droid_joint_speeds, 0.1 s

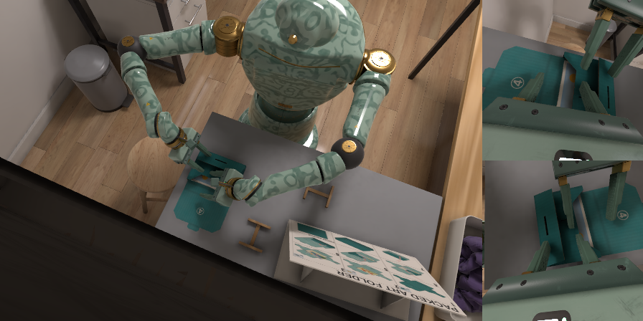R joints 107 70 -88 113 -85 71 -67, 522 -223 52, 11 61 -78, 99 -12 5, 51. L joints 111 -3 -102 59 -60 55 -69, 591 -184 38, -10 -72 -68, -99 12 2, 70. Torso joints 144. Base. Camera 850 -17 1075, -33 -8 -94, -26 97 1

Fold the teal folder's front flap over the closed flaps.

[-0.05, -0.01, -0.01, -0.03, 0.00, -0.04, -0.02, 0.54, 0.00, 0.00, 0.00, 0.00, 0.00, 0.00, 0.00, 0.36, 0.000, 0.000, 0.000, 0.00]
